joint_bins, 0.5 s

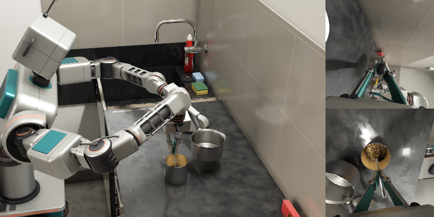R joints 135 49 -86 78 -114 125 76, 686 -345 949, 0 25 -97, -100 -6 -2, 8. L joints 116 12 -81 75 -107 24 -96, 819 -168 983, 48 -85 -22, 2 -25 97, 21. Torso joints 108. Camera 316 -1832 2001, 19 85 -49, 98 -21 1

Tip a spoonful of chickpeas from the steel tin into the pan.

149 96 94 146 88 147 146 1 128 128 128 128 128 128 128 0 128
